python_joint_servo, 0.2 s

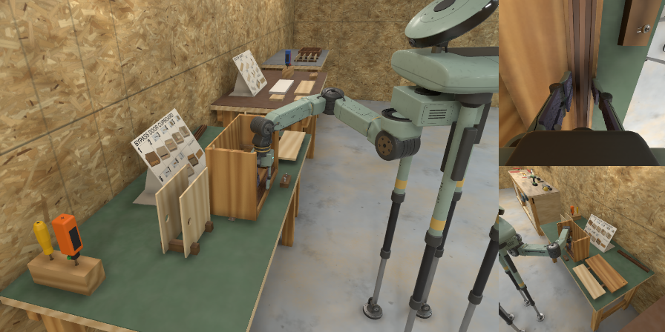R joints 71 100 -94 108 -81 83 -35, 685 -140 43, 0 0 -100, -95 33 0, 31. Torso joints 603. Base. Camera 790 1073 731, -4 -89 -45, -100 6 -2
arm.servo_j([1.241, 1.753, -1.632, 1.885, -1.413, 1.453, -0.610])
arm.gripper.move(0.031)
torso.move(0.603)
base.move(0.000, 0.000, 0.000)

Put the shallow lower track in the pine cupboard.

arm.gripper.move(0.046)
